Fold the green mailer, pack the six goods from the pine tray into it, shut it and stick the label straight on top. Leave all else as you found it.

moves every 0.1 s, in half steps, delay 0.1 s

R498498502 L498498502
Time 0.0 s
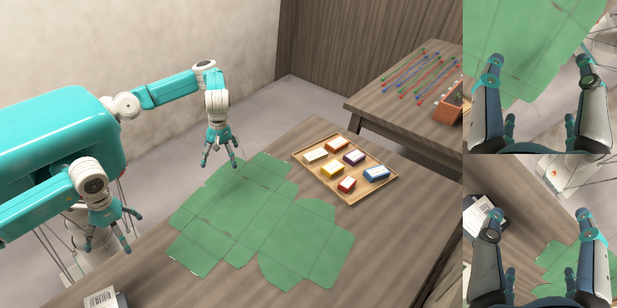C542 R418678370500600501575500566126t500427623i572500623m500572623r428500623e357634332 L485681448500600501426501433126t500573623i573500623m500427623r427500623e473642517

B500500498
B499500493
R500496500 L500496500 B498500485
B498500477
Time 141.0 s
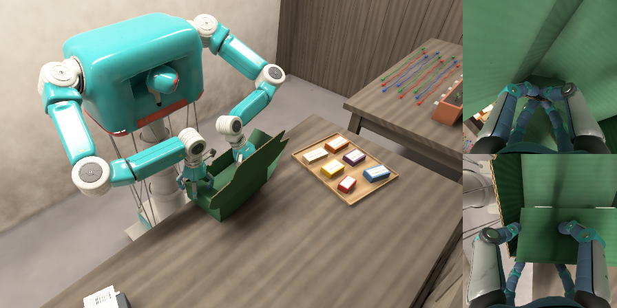C542 R464706435496600505504505400076t500455623i545500623m500545623r456500623e403652396 L514708457541591492427528438001t500508617i510500619m500493618r493500618e533651522

R504506494504502504500t500510498i486500498m500486498r514500498
R504506494504502506500t500522495i469500492m500469492r531500492
R504506494504500506500t500527492i462500487m500464487r536500487
R502506494t500522492i466500486m500470487r530500487
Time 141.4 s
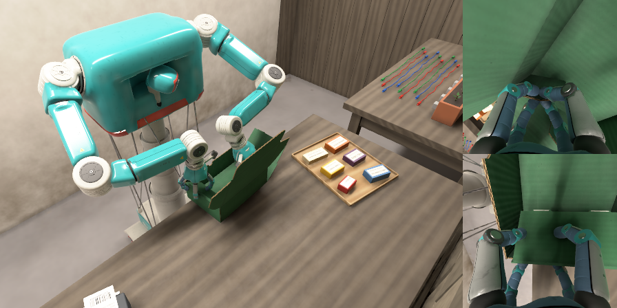C542 R465707434494600507503507400046t500470621i531500621m500529621r471500621e403653397 L514708457541591492427528438001t500508617i510500619m500493618r493500618e533651522

R504506500502500502500t500491504i510500504m500509503r491500503
R506506504t500483507i521500508m500516506r484500505
R506510504500500500500t500486506i523500508r484500505
R504510498498500498500i515500504r491500503
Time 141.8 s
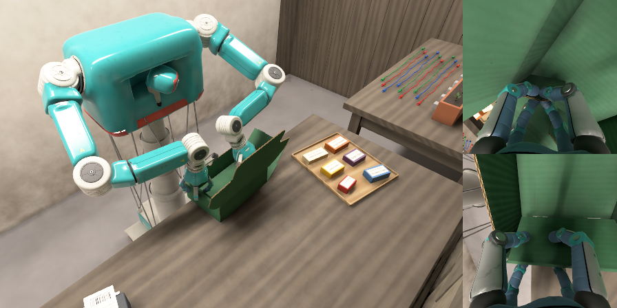C542 R465709433493599508503508400050t500469622i531500623m500532623r468500623e403653397 L514708457541591492427528438001t500508617i510500619m500493618r493500618e533651522

R502508494t500503501i504500501m500496500r504500501
R500508496498500498500t500506499i487500497m500487497r511500497
R500508496498502498500i484500495r512500496
R500508494498502498500t500507498i484500496m500489497r510500497
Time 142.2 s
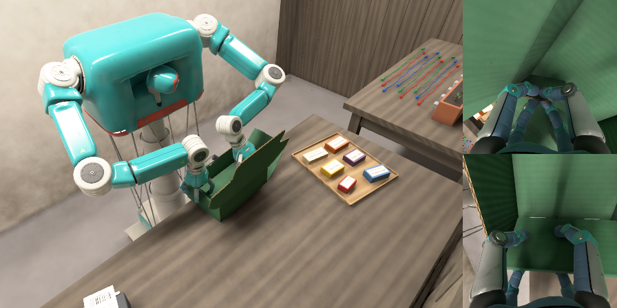C542 R465711433494600506503507400050t500469623i537500625m500532624r468500624e403654397 L514708457541591492427528438001t500508617i510500619m500493618r493500618e533651522

R500508492498500498500t500505499
R498506494496500496500t500505499i490500498m500494498r506500499
R494502494494500494500t500506498i490500498m500493498r507500498
R494498492492500494500t500507498i490500497m500492498r507500498
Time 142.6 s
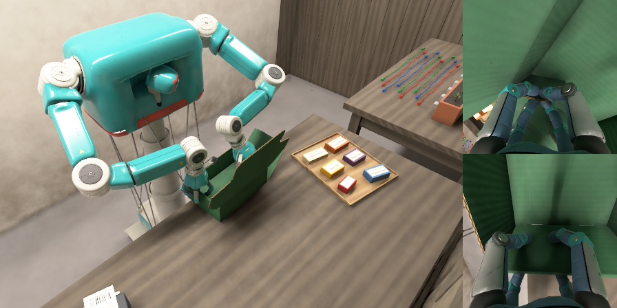C542 R465713432498600504503504400033t500475622i526500622m500522621r477500621e402654397 L514708457541591492426528438001t500508617i510500619m500493618r493500618e533651522

R496498492494500494500t500508498i489500497m500492498r508500498
R498498492t500509497i489500496m499493498r508500497
Rt500509497i489499496m499494498r508500497
Rt500510497i488499496m499493498r508500497
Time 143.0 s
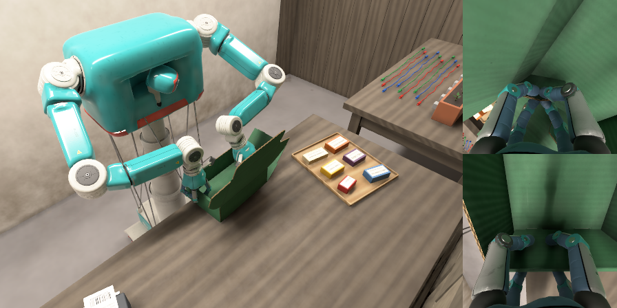C542 R464713431501600501503501400022t500480621i520500621m500516619r484500619e400655396 L514708457541591492426528438001t500508617i510500619m500493618r493500618e533651522

Rt500510497i488499496m499493498r508500497
Rt500509496i488499495m499491496r510499495
Rt500510495i487499494m499490495r512499494 L492532510
Ri486499494m499489495r513499493
